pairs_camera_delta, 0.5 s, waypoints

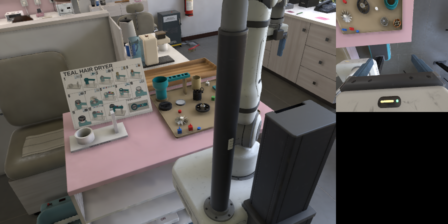R 409 -230 1024, 6 83 56, 93 -25 27, 110. Base. Camera 771, -6 -83 -56

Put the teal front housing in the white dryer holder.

position x=+2 y=+1 z=-1 rotation rx=+0.1 ry=-0.1 rz=+0.1 | base forward=+6 left=+0 turn_left=+1.1
